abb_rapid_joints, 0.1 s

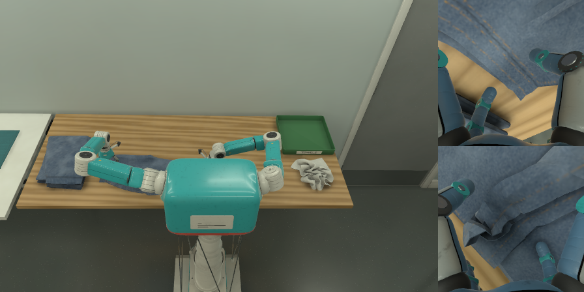R joints 76 29 -85 110 -110 54 10, 335 49 53, 0 45 -89, 0 -89 -45, 101, tips 0 -57 123, 97 0 108, 0 57 123, -92 0 112. L joints 42 92 -60 89 -83 70 -83, 393 579 65, 0 0 -100, 0 -100 0, 57, tips 0 35 123, 95 0 109, 0 -35 124, -96 0 109. Torso joints 453. Base. Camera -1010 53 1643, 70 -5 -71, -3 -100 4
T_ROB_R: MoveAbsJ [76.4,28.5,-84.8,110.4,-109.6,53.6,9.8], vmax, fine, tool0;
T_ROB_R: g_MoveTo 100.8;
T_ROB_R: Set_thumb [0.0,-57.0,123.0];
T_ROB_R: Set_index [96.6,0.0,108.2];
T_ROB_R: Set_middle [0.0,57.2,122.9];
T_ROB_R: Set_ring [-92.1,0.0,112.1];
T_ROB_L: MoveAbsJ [42.3,92.3,-59.7,89.0,-83.5,69.7,-83.0], vmax, fine, tool0;
T_ROB_L: g_MoveTo 57.3;
T_ROB_L: Set_thumb [0.0,35.3,123.0];
T_ROB_L: Set_index [95.4,0.0,109.4];
T_ROB_L: Set_middle [0.0,-35.4,123.5];
T_ROB_L: Set_ring [-95.7,0.0,108.7];
Set_torso [453.3];
Set_base [0.0,0.0,0.0];

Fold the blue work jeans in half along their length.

T_ROB_R: MoveAbsJ [75.0,28.6,-84.4,110.2,-110.8,51.5,9.4], vmax, fine, tool0;
T_ROB_R: g_MoveTo 100.9;
T_ROB_R: Set_thumb [0.0,-57.1,123.0];
T_ROB_R: Set_index [96.6,0.0,108.3];
T_ROB_R: Set_middle [0.0,57.1,123.3];
T_ROB_R: Set_ring [-95.2,0.0,109.1];
T_ROB_L: Set_thumb [0.0,34.6,123.0];
T_ROB_L: Set_index [96.6,0.0,108.6];
T_ROB_L: Set_middle [0.0,-34.6,123.4];
T_ROB_L: Set_ring [-95.9,0.0,108.5];
Set_base [0.2,0.0,0.0];
